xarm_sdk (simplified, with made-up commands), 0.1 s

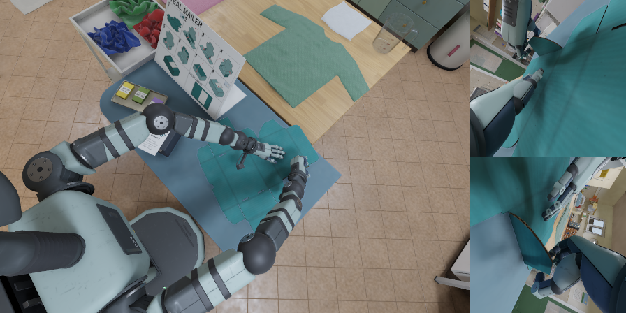R 749 -150 903, 72 -27 -64, 35 94 0, 18, tips 13 13 90, 15 51 92, 5 36 62, -8 34 56. L 655 -13 841, 9 -5 -99, -81 57 -11, 24, tips 47 -87 63, 23 -119 82, 4 -129 85, -15 -121 82. Base. Camera 310 -179 1814, 25 23 -94, 79 -61 6
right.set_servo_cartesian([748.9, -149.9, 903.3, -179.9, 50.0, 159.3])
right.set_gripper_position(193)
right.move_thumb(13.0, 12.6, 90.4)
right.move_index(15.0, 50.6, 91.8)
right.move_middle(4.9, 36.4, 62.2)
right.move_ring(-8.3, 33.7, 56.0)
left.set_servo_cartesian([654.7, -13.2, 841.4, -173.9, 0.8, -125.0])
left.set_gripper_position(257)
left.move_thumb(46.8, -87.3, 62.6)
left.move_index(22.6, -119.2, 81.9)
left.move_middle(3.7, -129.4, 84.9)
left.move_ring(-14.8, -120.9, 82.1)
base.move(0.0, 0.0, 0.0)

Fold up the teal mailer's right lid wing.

right.set_servo_cartesian([749.8, -155.0, 902.3, -179.8, 49.8, 159.4])
right.set_gripper_position(173)
right.move_thumb(12.9, 12.4, 90.4)
right.move_index(16.0, 45.6, 91.8)
right.move_middle(4.8, 36.6, 62.4)
left.set_servo_cartesian([652.1, -11.6, 833.5, -178.3, 0.5, -125.7])
left.set_gripper_position(82)
left.move_thumb(46.9, -87.4, 62.7)
left.move_index(23.7, -117.1, 84.3)
left.move_middle(5.7, -104.4, 103.9)
left.move_ring(-14.7, -120.3, 82.6)
